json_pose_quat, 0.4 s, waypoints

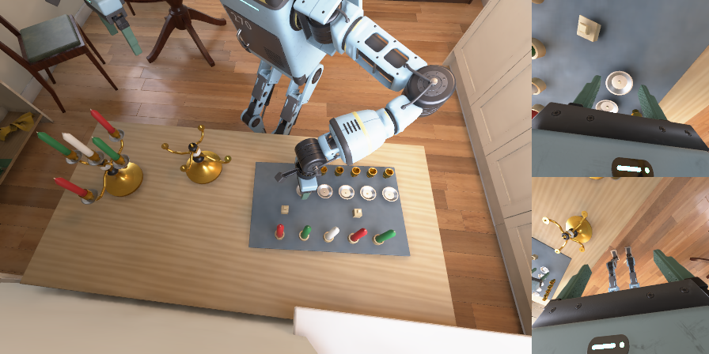R 490 -93 405, 0 0 -100, 0 -100 0, 110. L 354 466 59, 1 1 -100, -63 -77 -1, 66. Base. Camera 659 614 837, -29 -31 -91, -69 72 -3
{"right": {"position": [0.490, -0.093, 0.405], "rotation": [0.001, -1.000, 0.000, -0.001], "gripper": 0.110}, "left": {"position": [0.354, 0.466, 0.059], "rotation": [0.007, -0.941, 0.337, -0.001], "gripper": 0.066}, "base": [0.000, 0.000, 0.000]}

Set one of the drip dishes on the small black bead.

{"right": {"position": [0.490, -0.093, 0.404]}, "left": {"position": [0.348, 0.471, 0.028], "rotation": [0.007, -0.941, 0.338, -0.001]}}
